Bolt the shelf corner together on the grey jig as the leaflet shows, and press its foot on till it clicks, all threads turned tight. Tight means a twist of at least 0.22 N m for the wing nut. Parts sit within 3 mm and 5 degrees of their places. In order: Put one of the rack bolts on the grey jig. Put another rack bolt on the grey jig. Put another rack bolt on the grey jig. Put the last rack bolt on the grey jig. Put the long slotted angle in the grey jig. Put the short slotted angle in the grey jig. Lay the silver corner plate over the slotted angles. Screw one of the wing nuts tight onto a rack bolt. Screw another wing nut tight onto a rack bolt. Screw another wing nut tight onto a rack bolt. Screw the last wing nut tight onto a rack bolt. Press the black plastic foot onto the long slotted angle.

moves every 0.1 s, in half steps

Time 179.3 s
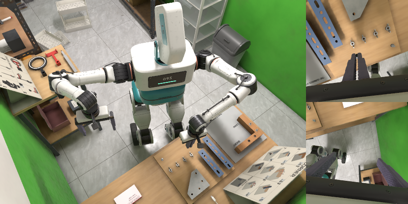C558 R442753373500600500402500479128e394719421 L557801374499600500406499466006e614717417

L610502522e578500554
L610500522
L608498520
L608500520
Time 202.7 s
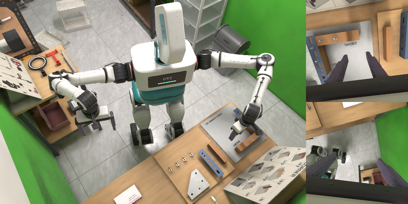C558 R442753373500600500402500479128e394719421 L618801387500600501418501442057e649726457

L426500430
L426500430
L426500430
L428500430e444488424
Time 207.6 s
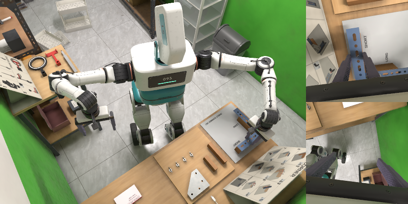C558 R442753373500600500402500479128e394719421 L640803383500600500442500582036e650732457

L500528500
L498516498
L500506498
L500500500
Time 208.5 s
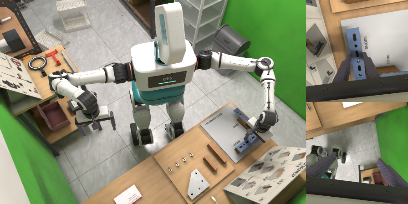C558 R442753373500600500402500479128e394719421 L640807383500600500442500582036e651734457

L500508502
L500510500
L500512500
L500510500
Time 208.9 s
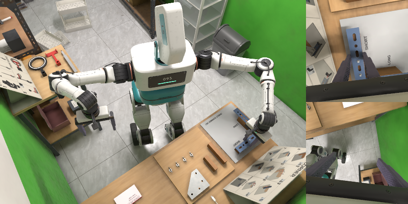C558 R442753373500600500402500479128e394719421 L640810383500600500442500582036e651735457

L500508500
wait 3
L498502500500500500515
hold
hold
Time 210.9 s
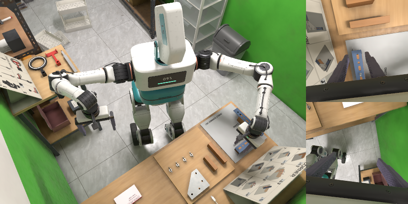C558 R442753373500600500402500479128e394719421 L622800371500600500442500582052e644729442

L410500440500500500540
L410500440500500500540e442488430
L412500440498500502537
L414500440
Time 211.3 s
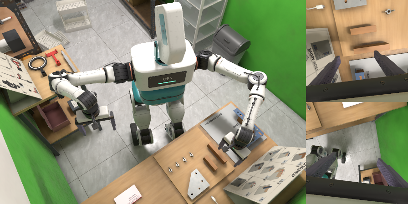C558 R441753373500600500402500479128e394719421 L602800357500600500442500582116e631727426

L412502440
L412500440
L414500440e412504444
L414502442e402504446
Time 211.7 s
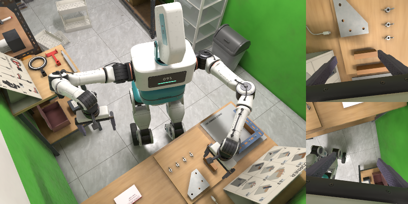C558 R442753373500600500402500479128e394719421 L583801344500600501442499582128e613729413

L424510448
L442524458
L462536472
L482544484
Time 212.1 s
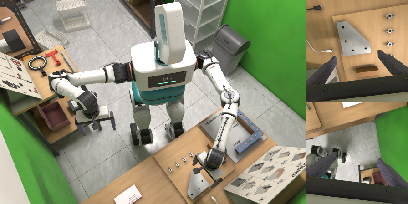C558 R441753373500600500402500479128e394719421 L569805335500600501442499582128e596734405

L494542492
L500530498
L500516500
hold
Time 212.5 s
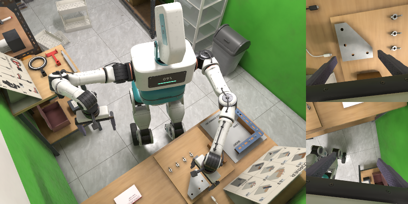C558 R442753373500600500402500479128e394719421 L568812334500600500442500582128e595738404

hold
hold
L502506500
L502514500
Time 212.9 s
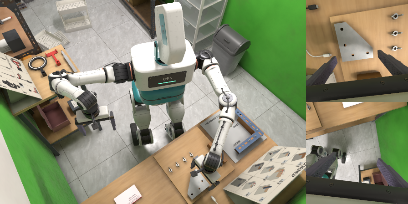C558 R442753373500600500402500479128e394719421 L569813334500600500442500582128e595738405

L500520500
L500520498
L500518500
L500514500
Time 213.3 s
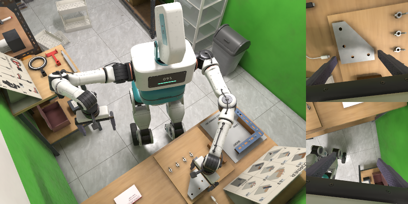C558 R442753373500600500402500479128e394719421 L568817334500600500442500582128e595741404

hold
L500502500
L500500500500500500460
L502500500500500500460
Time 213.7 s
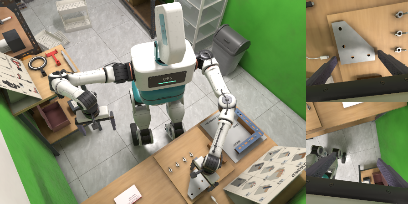C558 R442753373500600500402500479128e394719421 L569818334500600500442500582126e595741404

L500500500500500500460
L500500500500500500460
L500500500500500500490
L500500500500500500490
L500498500500500500490
L500492500
L500482500
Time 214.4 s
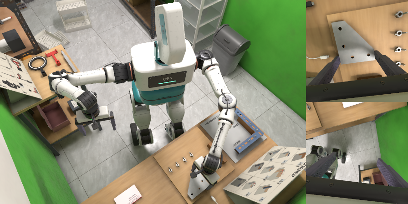C558 R442753373500600500402500479128e394719421 L569818334500600500442500582108e595741404

L500460500
L502440502e500462500
L514432512
L528438524
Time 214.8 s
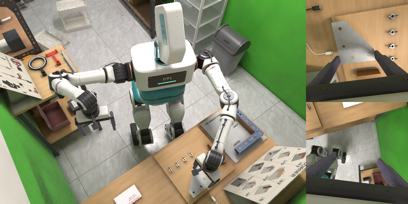C558 R441753373500600500402500479128e394719421 L570806335500600500442500582108e597734405

L550456540
L568476554502500500500
L578490564
L584496568e594488560
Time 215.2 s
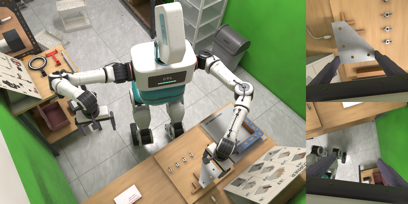C558 R442753373500600500402500479128e394719421 L583800346500600499442501582108e616729414

L586500570e588490566
L586500572e580492570
L586502572e572498572
L586500570e566502576
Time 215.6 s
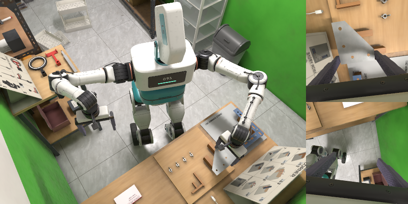C558 R442753373500600500402500479128e394719421 L602800362500600499442501582108e634727430

L588500570e560506578
L586500570e554510580
L586500570e548514584
L586500568e540514582
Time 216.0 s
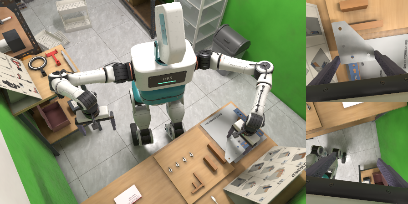C558 R442753373500600500402500479128e394719421 L621800377500600500442500582108e647729449

L586500568
L586498570
L584500570
L584502568
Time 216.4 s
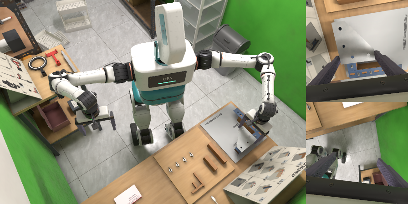C558 R442753373500600500402500479128e394719421 L640800393500600500442500582108e653734467

L576506562
L564512552
L544520536
L526526520
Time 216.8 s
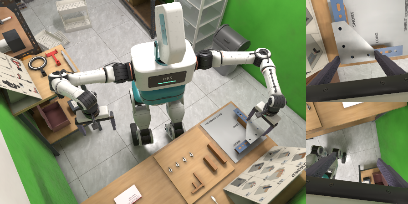C558 R442753373500600500402500479128e394719421 L654803404500600500442500582108e655739479

L512522508
L504516502
hold
hold
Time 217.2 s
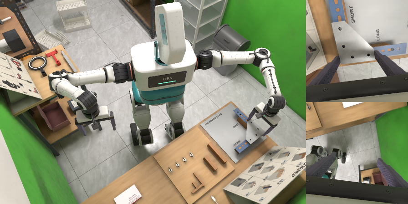C558 R442753373500600500402500479128e394719421 L656806405500600500442500582108e655740480

hold
L498500500
L498502500
L498506502
L498508502
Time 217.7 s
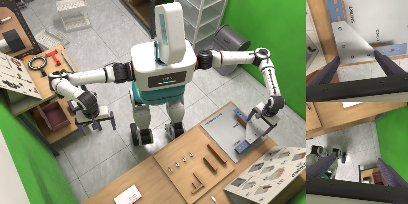C558 R442753373500600500402500479128e394719421 L655807406500600500442500582108e655740481

L500510500
L500512500
L500510500
L500506500
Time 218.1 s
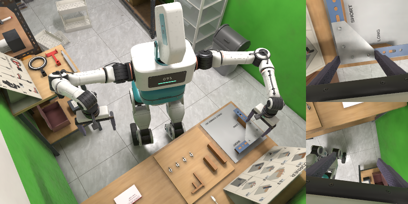C558 R442753373500600500402500479128e394719421 L655810406500600500442500582108e655740481

hold
L500502500
hold
hold
L500502500500500500514
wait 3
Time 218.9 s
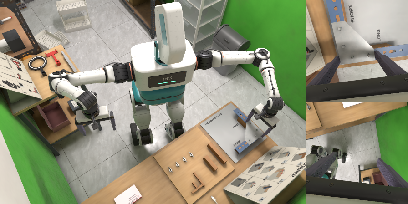C558 R442753373500600500402500479128e394719421 L655810405500600500442500582120e655741481

hold
hold
L500496500
L500490500
L496476498500498500500
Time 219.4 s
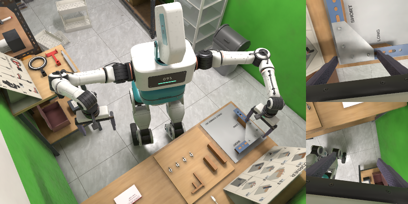C558 R442753373500600500402500479128e394719421 L655809406500600500442500582122e655740481

L488464494500494500500
L470462486500486500460
L448470480500476500460e498482480
L428480472500466500460e496474466
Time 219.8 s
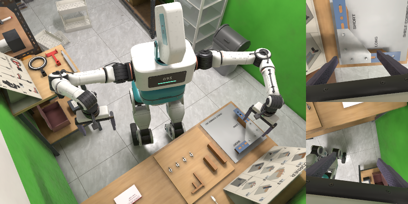C558 R442753373500600500402500479128e394719421 L649802403500600500434500575122e655738478

L410490466500458500500
L400498462500454500460
L398500460500452502460
L398502462500452502460
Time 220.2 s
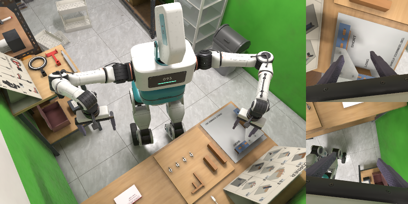C558 R442753373500600500402500479128e394719421 L628800395501600500413500548082e653733465

L398500462500452502460
L396500462500452502460e470472424
L398500460498452502460e464470424
L398500460498452502479e458476424
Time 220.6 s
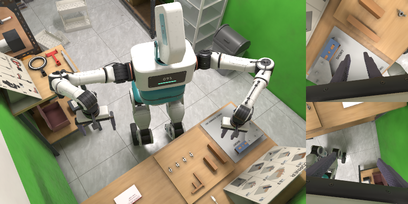C558 R442753373500600500402500478128e394719421 L605801386501600500401501514042e646727448

L398500460500452502500e452478424
L398500460500452502500
L398500460498452500500
L400500462498452500500
